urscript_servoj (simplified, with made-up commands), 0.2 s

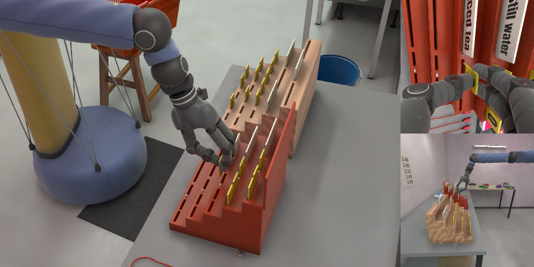R joints 108 76 -113 78 -64 0 103, 789 -819 168, 38 -7 -92, 91 -16 38, 0, tips 0 -2 173, 15 17 180, -15 18 180. Torso joints 728. Base. Camera 938 -1644 1054, -16 71 -69, 98 18 -4
servoj([1.8887, 1.3195, -1.9784, 1.3676, -1.1138, 0.0079, 1.8041])
rq_move(255)
set_thumb([0.000, -0.002, 0.173])
set_index([0.015, 0.017, 0.180])
set_middle([-0.015, 0.018, 0.180])
set_torso([0.728])
set_base([0.000, 0.000, 0.0000])

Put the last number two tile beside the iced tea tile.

servoj([1.8809, 1.3135, -2.0019, 1.3646, -1.0773, 0.0103, 1.8109])
set_thumb([0.000, 0.005, 0.169])
set_index([0.015, 0.007, 0.176])
set_middle([-0.015, 0.011, 0.178])
set_torso([0.732])
set_base([0.000, 0.000, -0.0002])
